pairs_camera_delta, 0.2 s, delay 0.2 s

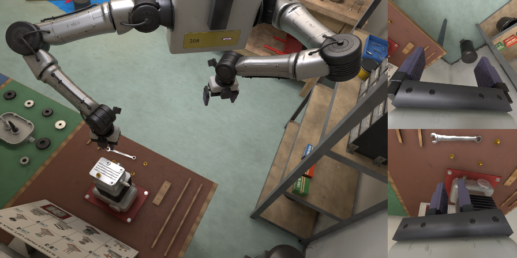R -327 58 1106, -11 53 84, 99 15 3, 22. L 95 -115 1095, -12 53 84, 97 -12 21, 94. Base. Camera 1164, 12 -53 -84

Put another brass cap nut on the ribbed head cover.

R: position x=-10 y=+49 z=+85 rotation rx=+0.1 ry=-1.6 rz=-1.7 | L: position x=+0 y=+0 z=+0 | base forward=+0 left=+0 turn_left=+0.0
